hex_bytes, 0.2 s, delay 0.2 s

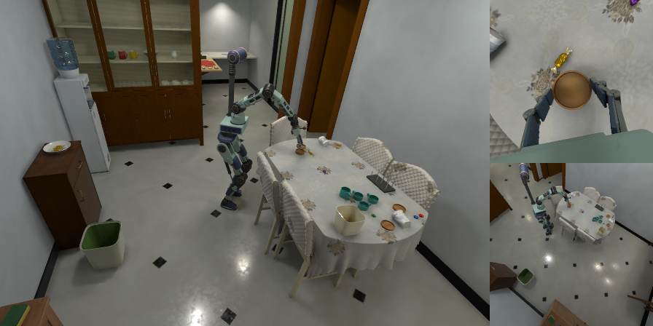R 600 1168 2137, 41 91 -10, -24 1 -97, 86. Base. Camera 2031, 3 55 83, 100 -6 0

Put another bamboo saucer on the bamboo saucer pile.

79B8038CE8008008006A3800800800
